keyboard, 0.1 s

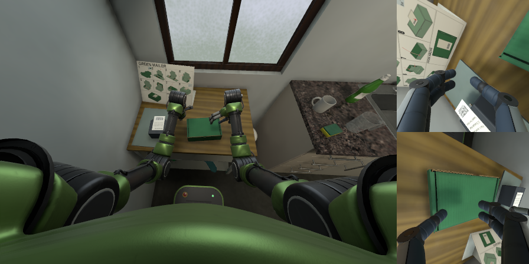R 114 728 460, -51 86 -6, -83 -51 -22, 57, tips 0 -38 146, 12 36 147, -12 36 147. L -138 735 542, -23 78 58, 25 63 -74, 26, tips 0 22 145, 12 -21 147, -12 -21 147. Base. Camera 864, 0 88 47, 100 0 0

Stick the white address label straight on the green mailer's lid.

R> d6 r1 w3 k1 e6 j1 L> a3 f1 q7 j2
